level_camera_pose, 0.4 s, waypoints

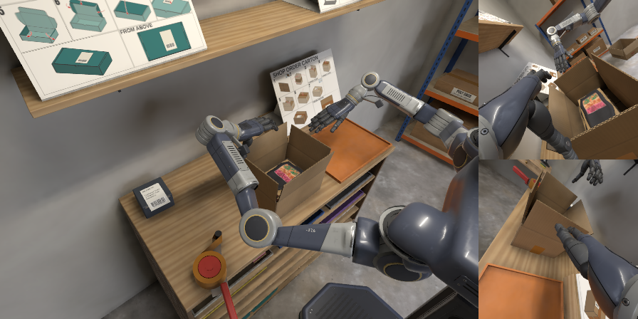R 387 741 920, -13 99 -7, -90 -14 -40, 32, tips 61 101 75, 27 144 97, 4 154 102, -17 144 98, -39 120 88. L 69 650 724, 29 93 23, -72 37 -59, 96, tips 15 36 106, 21 -129 107, 4 -130 108, -12 -131 104, -31 -125 83. Base. Camera 932, 0 70 71, 100 0 0
R597685480487599493410486460032t500500500i500500500m500500500r500500500l500500500 L517662431529593523428537441096t500500500i500500500m500500500r500500500l500500500 B500500500

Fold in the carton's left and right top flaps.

R595690478487599494410486460031t495502500l499502496 L517674431529593524428537442096t500488510i500512510m500513511r500513510l502509510
